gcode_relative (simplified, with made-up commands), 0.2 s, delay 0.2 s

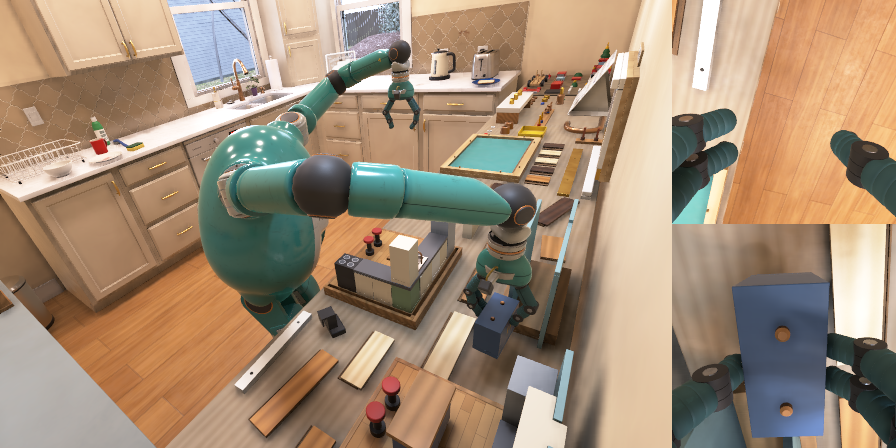R 536 -395 112, 1 0 -100, -82 57 -1, 43, tips 0 -30 145, 12 30 146, -12 30 146. L 404 363 280, -1 -1 -100, -96 27 0, 58, tips 0 38 145, 12 -37 146, -12 -37 146. Base. Camera 344 -905 639, -16 85 -51, 99 10 -13

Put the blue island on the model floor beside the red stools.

T1 G91 G1 X-20.5 Y20.9 Z41.4 A-0.1 B-0.5 C13.2 S27.8
T2 G91 G1 X0.0 Y0.0 Z0.0 A0.0 B0.0 C0.0 S58.2
